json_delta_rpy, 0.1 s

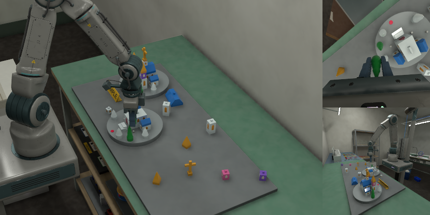R 410 -45 959, 0 0 -100, 49 87 0, 24. Base. Camera -89 -1307 2052, 35 71 -61, 90 -44 0

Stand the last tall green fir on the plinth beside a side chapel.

{"arm": {"position": {"x": 5.4, "y": 22.3, "z": -0.2}, "grip": 0.00}}
